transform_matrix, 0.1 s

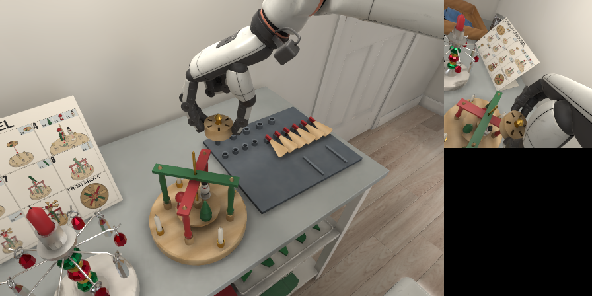R 569 175 292, -1 -1 -100, 76 65 -1, 51, tips 21 29 177, 34 101 178, 9 101 178, -14 61 80, -31 59 72. Base. Camera 188 417 644, 61 -40 -68, -55 -84 1
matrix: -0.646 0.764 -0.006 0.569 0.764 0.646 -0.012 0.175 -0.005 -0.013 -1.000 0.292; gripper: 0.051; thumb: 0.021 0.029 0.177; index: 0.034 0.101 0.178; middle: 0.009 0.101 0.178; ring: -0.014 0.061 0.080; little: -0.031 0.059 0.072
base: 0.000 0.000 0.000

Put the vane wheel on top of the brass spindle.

matrix: -0.639 0.769 0.001 0.577 0.769 0.639 -0.003 0.198 -0.003 -0.002 -1.000 0.287; gripper: 0.036; thumb: 0.022 0.038 0.175; index: 0.034 0.096 0.177; middle: 0.009 0.098 0.177; ring: -0.014 0.062 0.079
